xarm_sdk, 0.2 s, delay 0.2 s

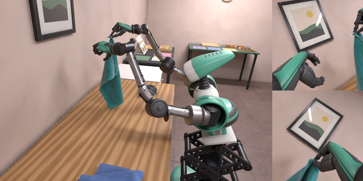R 734 -116 1356, 75 17 -64, 63 13 77, 0, tips 15 37 125, 17 50 125, 7 45 63, -10 43 56, -22 41 51. L 718 142 1276, 53 -43 -73, -78 10 -62, 45, tips 15 -16 124, 24 -76 125, 6 -76 125, -10 -41 66, -22 -40 59. Base. Camera 298 1209 1540, 18 -90 -39, -98 -21 3
right.set_servo_cartesian([734.2, -116.1, 1355.8, 129.9, -0.6, 102.6])
right.set_gripper_position(0)
right.move_thumb(14.7, 37.0, 124.7)
right.move_index(17.4, 50.4, 125.4)
right.move_middle(6.6, 45.1, 62.6)
right.move_ring(-9.7, 43.1, 55.8)
right.move_little(-21.7, 41.4, 50.9)
left.set_servo_cartesian([717.9, 142.2, 1276.0, -139.6, -16.3, -110.9])
left.set_gripper_position(401)
left.move_thumb(14.9, -15.7, 124.2)
left.move_index(23.9, -75.7, 125.4)
left.move_middle(5.9, -76.2, 125.1)
left.move_ring(-10.0, -40.5, 65.9)
left.move_little(-21.7, -39.6, 59.0)
base.move(0.0, 0.0, 0.0)

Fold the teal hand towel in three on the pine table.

right.set_servo_cartesian([720.1, -113.8, 1372.7, 129.9, -0.6, 102.6])
right.move_thumb(17.4, 57.4, 116.6)
right.move_index(20.1, 31.1, 116.5)
right.move_ring(-9.8, 43.3, 55.7)
right.move_little(-21.1, 40.8, 51.5)
left.set_servo_cartesian([694.9, 143.7, 1248.7, -144.5, -27.8, -115.8])
left.set_gripper_position(304)
left.move_thumb(15.9, -24.6, 123.2)
left.move_index(23.8, -69.9, 124.4)
left.move_middle(5.9, -71.1, 124.2)
left.move_ring(-9.9, -40.5, 64.9)
left.move_little(-20.7, -39.6, 58.0)
